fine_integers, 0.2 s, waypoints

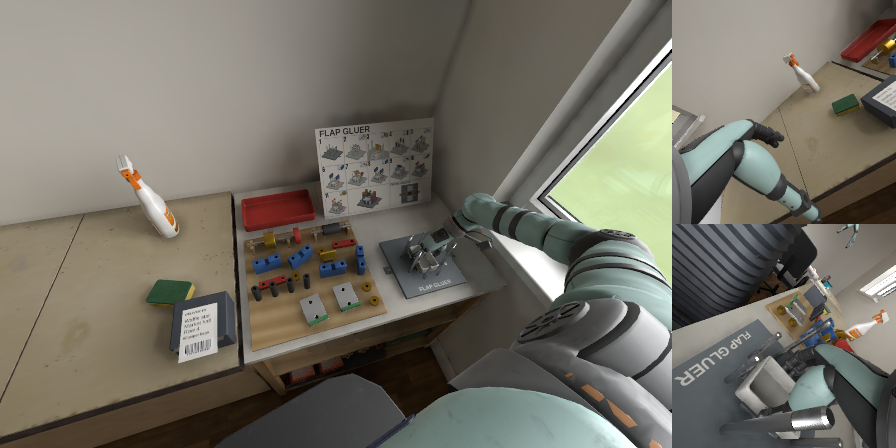R 353 -497 749, 3 -1 -100, 20 98 0, 51, tips 12 8 104, 18 71 105, 4 72 105. L 338 394 1030, -1 0 -100, -100 0 1, 81, tips 13 10 103, 18 -89 104, 3 -90 105. Base. Head -27 44. Camera 118 -38 1385, 56 -33 -76, -46 -89 5
35331,-49681,74923,3102,30971,-55,5088,1222,792,10441,1846,7106,10513,363,7173,10528,33815,39446,103038,22225,-22138,-49,8060,1281,1035,10331,1780,-8909,10424,346,-8960,10523,0,0,0,-4774,7711

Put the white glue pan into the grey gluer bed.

35290,-49695,74873,3111,30973,-62,2506,1365,2496,10269,1733,6031,10438,357,6533,10448,33803,39438,103046,22225,-22138,-41,8060,1281,1035,10331,1780,-8909,10424,346,-8960,10523,7,0,1,-4774,7711
